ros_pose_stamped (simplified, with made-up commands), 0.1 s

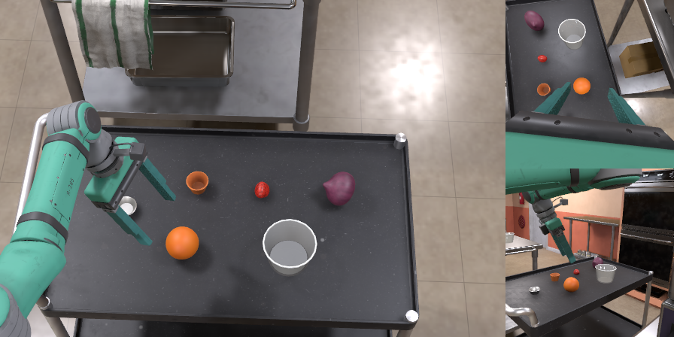R 303 -465 1025, 0 -46 -89, -100 3 -1, 92. Camera -326 -907 2449, 48 19 -86, 36 -93 0
pose: {position: {x: 0.3027, y: -0.4653, z: 1.0248}, orientation: {x: 0.675, y: -0.699, z: 0.169, w: 0.166}}
gripper: {position: 0.0920}

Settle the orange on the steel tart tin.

pose: {position: {x: 0.3109, y: -0.4664, z: 0.9972}, orientation: {x: 0.717, y: -0.642, z: 0.209, w: 0.174}}
